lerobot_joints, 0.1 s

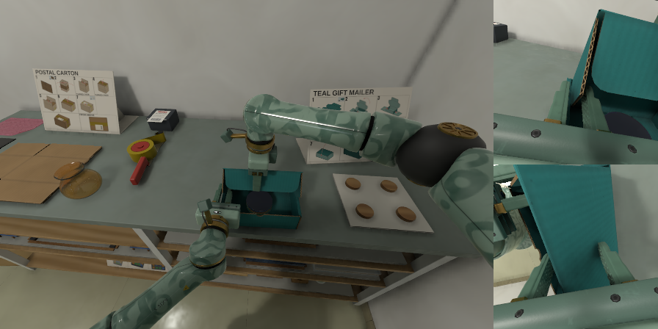R joints 94 7 -92 76 118 -103 10, 513 10 990, 4 1 -100, 100 1 4, 61. L joints 9 17 -43 113 -43 -58 84, 500 105 945, 100 -1 -8, -1 -100 -2, 18. Torso joints 349. Base. Head 5 43. Camera 144 7 1390, 72 6 -69, 9 -100 0
{"right_j1.pos": 93.8, "right_j2.pos": 6.9, "right_j3.pos": -92.0, "right_j4.pos": 75.7, "right_j5.pos": 118.2, "right_j6.pos": -103.3, "right_j7.pos": 10.5, "right_grip.pos": 55, "left_j1.pos": 8.7, "left_j2.pos": 16.8, "left_j3.pos": -43.4, "left_j4.pos": 113.1, "left_j5.pos": -43.0, "left_j6.pos": -58.4, "left_j7.pos": 83.6, "left_grip.pos": 17, "t1.pos": 348.9, "forward.pos": 0.0, "left.pos": 0.0, "turn_left.pos": 0.0, "pan.pos": 5.1, "tilt.pos": 43.4}

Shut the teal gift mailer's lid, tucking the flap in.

{"right_j1.pos": 93.7, "right_j2.pos": 7.0, "right_j3.pos": -92.0, "right_j4.pos": 75.7, "right_j5.pos": 117.9, "right_j6.pos": -103.2, "right_j7.pos": 10.5, "right_grip.pos": 55, "left_j1.pos": 8.7, "left_j2.pos": 16.8, "left_j3.pos": -43.4, "left_j4.pos": 113.3, "left_j5.pos": -43.0, "left_j6.pos": -58.4, "left_j7.pos": 83.5, "left_grip.pos": 17, "t1.pos": 348.9, "forward.pos": 0.0, "left.pos": 0.0, "turn_left.pos": 0.0, "pan.pos": 5.1, "tilt.pos": 43.4}
